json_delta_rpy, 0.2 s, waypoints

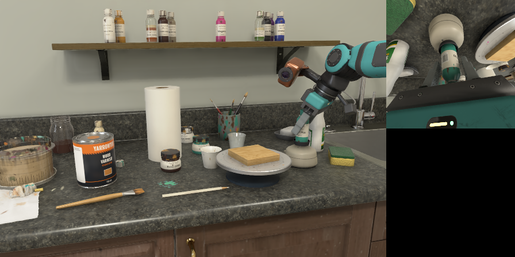R 572 38 110, 43 25 -87, -50 87 0, 50. Camera -156 655 337, 91 -34 -24, -36 -93 -2

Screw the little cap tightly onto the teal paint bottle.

{"arm": {"position": {"x": -8.8, "y": -4.7, "z": 19.0}, "rotation": {"roll": 0.1, "pitch": 0.1, "yaw": -0.1}}}
